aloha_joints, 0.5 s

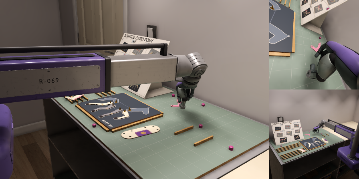R joints -3 87 204 35 -71 -70, 765 151 52, 0 2 -100, 41 91 2, 10, tips 18 27 104, 17 68 105, 6 36 86, -9 31 78, -18 32 70. Torso joints 697. Base. Camera 206 -639 452, 39 86 -33, 91 -41 0
[-0.057, 1.517, 0.204, 0.619, -1.242, -1.216, 0.11, 0.018, 0.027, 0.104, 0.017, 0.068, 0.105, 0.006, 0.036, 0.086, -0.009, 0.031, 0.078, -0.018, 0.032, 0.070, 0.697, 0.000, 0.000, 0.000]

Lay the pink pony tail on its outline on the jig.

[-0.168, 1.504, 0.254, 0.597, -1.164, -1.129, 0.11, 0.018, 0.027, 0.104, 0.018, 0.067, 0.105, 0.006, 0.036, 0.087, -0.009, 0.031, 0.078, -0.018, 0.033, 0.071, 0.697, 0.000, 0.000, 0.000]
